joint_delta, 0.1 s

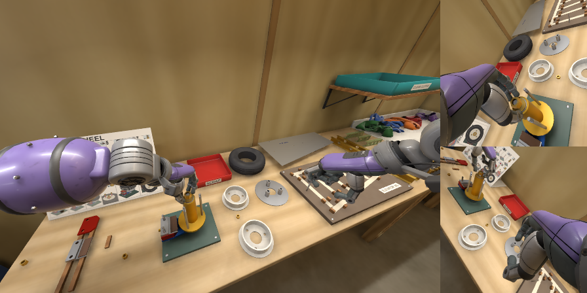R joints 92 84 -63 122 98 -61 -8, 419 -263 1067, 0 0 -100, 70 71 0, 20, tips 17 23 106, 17 71 107, 6 43 74, -10 40 66. L joints 105 55 -88 129 55 -67 57, 454 110 1007, -1 0 -100, -92 39 1, 28, tips 15 -26 124, 24 -68 126, 6 -69 125, -10 -40 66. Torso joints 463. Base. Head 1 33. Camera 160 2 1371, 84 2 -54, 2 -100 0

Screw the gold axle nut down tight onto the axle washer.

R500500500500500500500501t500500500i500500500m500500500r500500499 L487434513517430322751501t500500500i500499500m500500500r500500500 B500500500 E501499
